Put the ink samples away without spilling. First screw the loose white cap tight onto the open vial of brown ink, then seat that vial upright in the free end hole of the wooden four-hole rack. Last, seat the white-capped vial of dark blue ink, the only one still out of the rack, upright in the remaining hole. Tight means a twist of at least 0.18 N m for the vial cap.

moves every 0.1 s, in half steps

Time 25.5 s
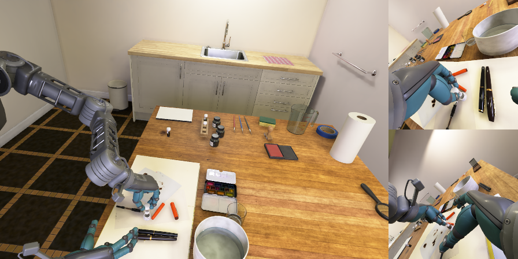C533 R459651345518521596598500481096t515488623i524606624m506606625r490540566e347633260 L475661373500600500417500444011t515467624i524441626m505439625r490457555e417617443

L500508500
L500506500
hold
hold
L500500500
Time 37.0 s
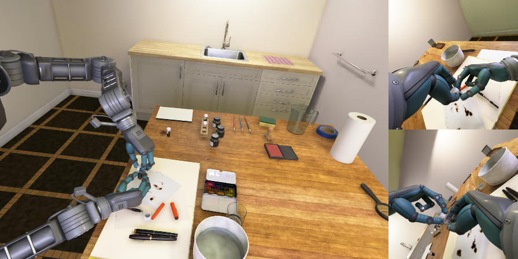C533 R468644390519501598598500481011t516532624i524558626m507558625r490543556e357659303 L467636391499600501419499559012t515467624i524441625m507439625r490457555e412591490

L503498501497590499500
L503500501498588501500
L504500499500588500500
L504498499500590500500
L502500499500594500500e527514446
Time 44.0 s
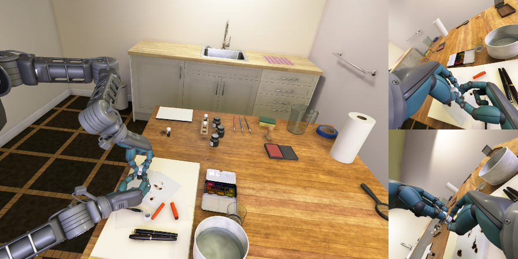C533 R468644391519500598598500481010t515531624i522557625m501555624r490542556e357660304 L468636391499600500410499457008t516464624i525442625m503440625r490457556e421585470

L500498500499560498500
Rt503535484r500501500 L500498500499560498500
L501498502500560500500
L501498502498558501500t501468485
L500498500498558501500
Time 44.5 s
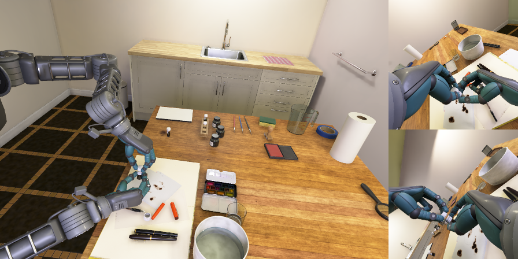C533 R468644391519500598598500481010t515531624i522557625m501555624r490543556e357660304 L468636391499600501401499515010t517465624i523441626m506440625r490457556e416586483

L500498500499560498500e480496539
Rt502535484i498482492e502496495 L500498500499560498500
L501498502499560498500
L500498500500558500500
R500504500500500500500 L500498500500558500500
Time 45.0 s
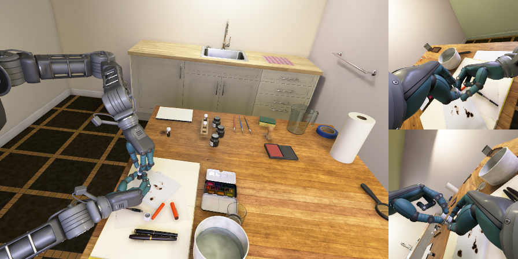C533 R468644391519500598598500481010t514531624i519557625m501555624r490543556e358660303 L467636391500600501423499563010t516465624i523441626m506439625r490457556e412586491

Rt502534485 L500498500500560500500
L503498501499560498500
L503498501499560498500
L500496500500560500500t499468485
Rt501535484 L500498500500560500500
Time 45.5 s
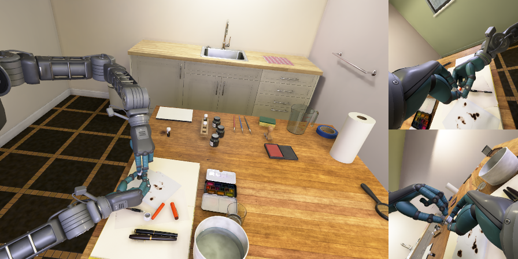C533 R468644391519500598598500481010t513531624i519557625m501555624r490543556e358660303 L468636391500600501460499592010t519466624i522441626m506440625r490457556e412589490

L500498500499562498500
L501498502499562498500
L500498500500560500500t494468485m500515492e520506461
Rt500535484i501483493 L502498499502560499500
L501498502501556497500
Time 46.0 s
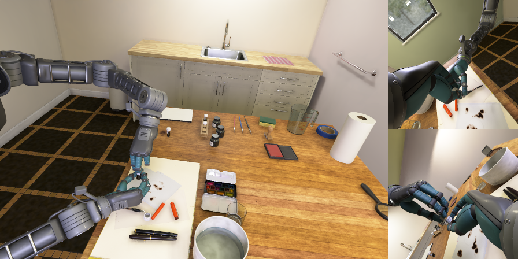C533 R468644391519500598598500481010t513530624i521556624m501553623r490543556e357660304 L468636391500600500518500598009t523466624i522441626m507442625r490457556e416592481

Ri500485494m504488495 L501498502500542500500t489468485
L501498502500528500500
L503500501502522499500t487467484m498513493
R500500500500500500500t499537483m500492497 L500500500500492500500
Lt486468484
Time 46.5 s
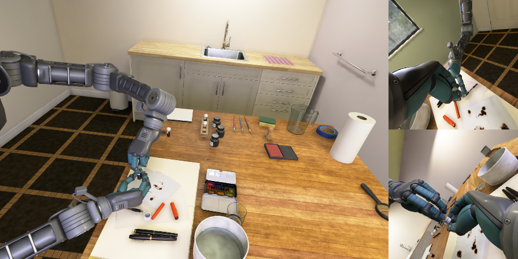C533 R469644390520500598598501480010t513529625i524555624m507554624r490543556e357660304 L467636391500600499538501592009t523465624i522441626m505442624r490457556e418594477

Rt500538483
hold
hold
L501500502502480499500
L501500502502458499500
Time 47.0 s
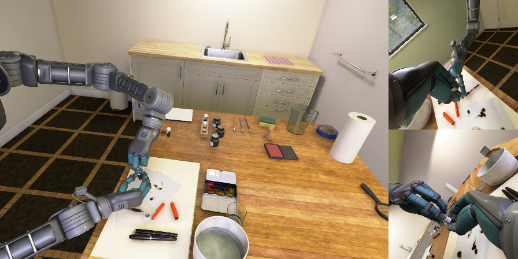C533 R469644390520500598598501480010t513530624i524555625m507556624r490543556e357660305 L467636391500600499530501595009t521465624i522441626m505442624r490457556e417594479

L500500500500448500500e481490543
Rt502536483i496484493m498488495 L502500499500450500500t488469484i499519492m500515492
L502498499500468500500
Li498516493
Ri496482492m500486493 L502498499499496498500i497510496m501518491
